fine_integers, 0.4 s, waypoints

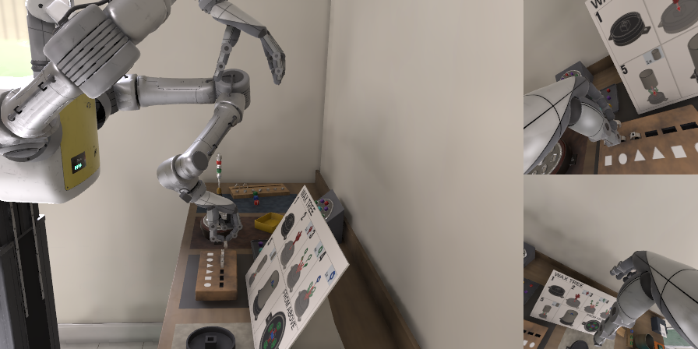R 557 -155 1358, 0 0 -100, 100 0 0, 104, tips 9 -10 133, 25 112 135, 7 113 135, -11 113 131. L 488 25 897, 10 -4 -99, -92 -39 -8, 0, tips 18 -40 122, 20 -58 124, 7 -47 77, -11 -44 68. Base. Camera 642 -1147 1468, -5 95 -31, 100 6 2
55698,-15521,135768,-22210,-22209,38,10370,876,-997,13307,2490,11225,13492,653,11268,13534,-1138,11308,13135,48822,2548,89733,-25890,17248,-1654,0,1798,-4025,12202,1981,-5829,12354,692,-4717,7653,-1114,-4432,6784,0,0,0

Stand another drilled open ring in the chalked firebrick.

55717,-15472,135767,-22219,-22219,28,10370,877,-993,13308,2491,11222,13493,654,11266,13535,-1140,11305,13136,48529,-2679,87533,-24866,18951,-1838,0,1802,-4168,12185,1967,-5672,12273,683,-4663,7685,-1112,-4434,6775,6,-1,2
